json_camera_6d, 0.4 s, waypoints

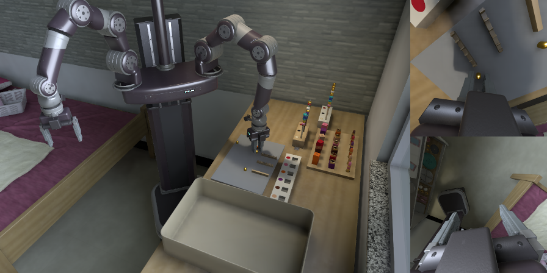R -526 12 1125, 4 80 59, -97 19 -18, 94. L 252 61 1455, 4 80 59, -94 24 -26, 23. Base. Camera 951, -4 -81 -59
{"right": {"position": [-0.526, 0.012, 1.125], "rotation": [0.255, 0.564, -0.785, -0.966, 0.186, -0.180], "gripper": 0.094}, "left": {"position": [0.252, 0.061, 1.455], "rotation": [0.348, 0.546, -0.762, -0.937, 0.239, -0.256], "gripper": 0.023}, "base": [0.000, 0.000, 0.000]}

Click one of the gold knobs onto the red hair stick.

{"right": {"position": [-0.527, 0.012, 1.125], "rotation": [0.255, 0.563, -0.786, -0.966, 0.186, -0.180], "gripper": 0.094}, "left": {"position": [0.253, 0.069, 1.460], "rotation": [0.348, 0.544, -0.763, -0.937, 0.240, -0.256], "gripper": 0.023}, "base": [0.000, 0.000, 0.000]}
